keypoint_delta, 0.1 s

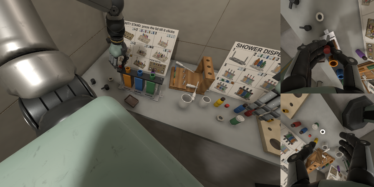R 440 352 189, 0 100 -1, -84 -1 -54, 66, tips 0 -43 145, 23 41 147, 0 41 147, -23 41 147. L -117 436 499, -6 100 -1, 78 5 63, 15, tips 0 17 145, 23 -11 146, 0 -16 147, -23 -12 146. Base. Head 45 55. Camera 601, 0 82 57, 100 0 0

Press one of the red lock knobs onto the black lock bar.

R500500500504500502496500497t500499500i500500500m500500500r500500500 L500501499489498491512500510t500496499i500500500m500507498r500500500 B500500500 E500500
